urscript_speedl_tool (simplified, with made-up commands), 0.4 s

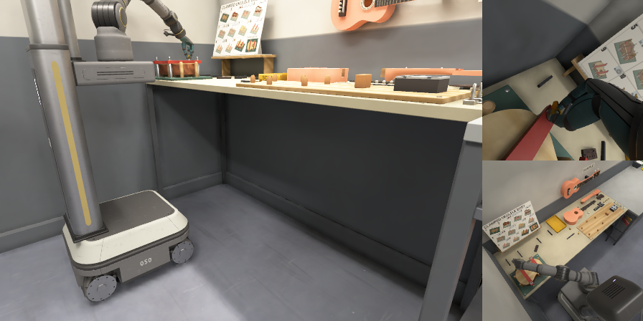R -302 -43 1748, 2 100 -1, 71 -1 70, 4, tips 13 28 104, 13 50 106, 5 38 52. Base. Camera 877, 0 32 95, 100 1 0

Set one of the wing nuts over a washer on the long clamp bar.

speedl(in_tool([0.000, -0.001, 0.006, 0.01, -0.02, 0.02]), a=5)
rq_move(246)
set_thumb([0.000, -0.034, 0.010])
set_index([-0.005, 0.038, 0.013])
set_middle([0.000, 0.000, 0.000])
set_base([0.000, 0.000, 0.000])
